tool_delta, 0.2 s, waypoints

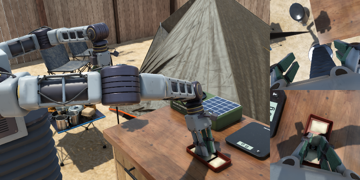R 231 619 836, 20 92 -34, -85 -1 -52, 25. L -175 423 1129, 0 100 0, 58 0 -81, 112. Camera 652, -3 39 92, 100 7 0

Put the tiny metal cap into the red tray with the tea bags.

R506500485500500500501 L500500500500500500500
